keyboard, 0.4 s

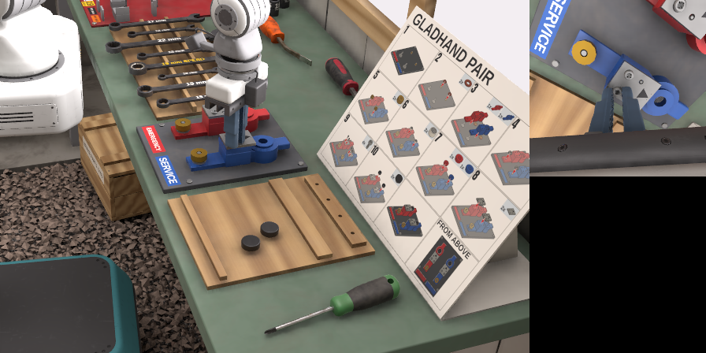R -9 708 1130, 0 100 0, 53 0 85, 10. Base. Camera 775, 3 57 82, 100 -5 0

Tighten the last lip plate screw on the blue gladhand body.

> a5 s3 e51 x10
